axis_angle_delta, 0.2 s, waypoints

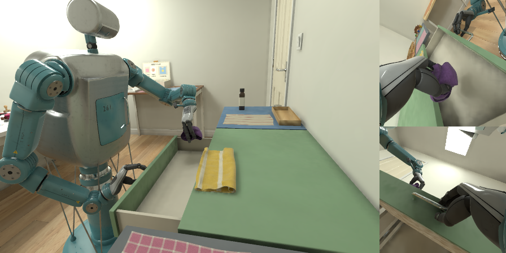R 315 -83 708, 87 46 -15, 14 7 99, 14, tips 15 31 123, 23 62 126, 6 58 125. L 461 132 795, 24 0 -97, -3 100 -1, 20, tips 18 -37 123, 21 -95 127, 3 -50 127. Base. Camera 685 -750 1132, -24 92 -30, 97 24 -6

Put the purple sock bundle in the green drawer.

right position: 0.0 0.0 0.0; gripper: 4.5; thumb: 0.0 -1.6 0.1; index: -0.1 1.5 0.0; middle: -0.1 1.8 0.1
left position: 0.2 -0.3 -3.2; rotation: -0.37 -0.92 0.15 0.2; gripper: 0.5; thumb: -0.2 -0.6 -0.2; index: 0.0 0.0 0.0; middle: 0.1 0.7 -0.4
base: 0.0 0.0 0.0
